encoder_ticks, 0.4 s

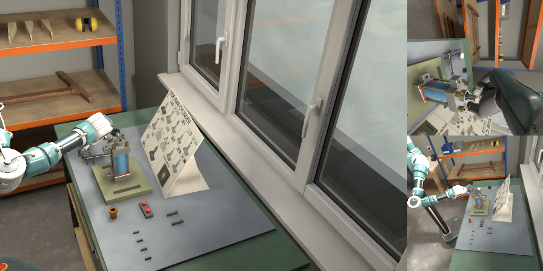R joints -50 43 45 115 99 -50 -111, 349 -425 1036, 64 -23 -73, 34 94 1, 11, tips 15 28 125, 15 65 125, 7 44 74, -10 40 66, -21 39 59. Torso joints 869. Base. Camera -697 -1204 1920, 77 31 -56, 40 -91 6
1481,2538,2555,3362,3175,1484,790,11,15,28,125,15,65,125,7,44,74,-10,40,66,-21,39,59,869,0,0,2048

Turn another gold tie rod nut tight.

1489,2530,2566,3369,3166,1466,802,11,14,29,124,15,65,125,7,44,74,-10,41,66,-21,39,59,870,0,0,2048
